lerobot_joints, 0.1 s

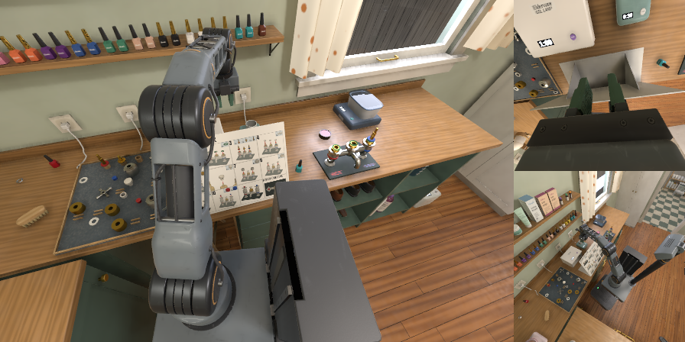R joints 98 32 67 2 76 -19, -10 -548 328, 2 -10 -99, -98 -19 0, 28. Torso joints 579. Base. Head -95 52. Camera -65 91 740, -5 -61 -79, -100 9 0
{"j1.pos": 98.0, "j2.pos": 31.7, "j3.pos": 66.9, "j4.pos": 2.1, "j5.pos": 75.6, "j6.pos": -19.4, "grip.pos": 30, "t1.pos": 578.6, "forward.pos": 0.0, "left.pos": 0.0, "turn_left.pos": 0.0, "pan.pos": -94.9, "tilt.pos": 51.9}

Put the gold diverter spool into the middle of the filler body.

{"j1.pos": 98.1, "j2.pos": 31.7, "j3.pos": 66.9, "j4.pos": 2.1, "j5.pos": 75.6, "j6.pos": -19.5, "grip.pos": 30, "t1.pos": 578.6, "forward.pos": 49.2, "left.pos": 0.0, "turn_left.pos": -0.1, "pan.pos": -94.8, "tilt.pos": 52.0}
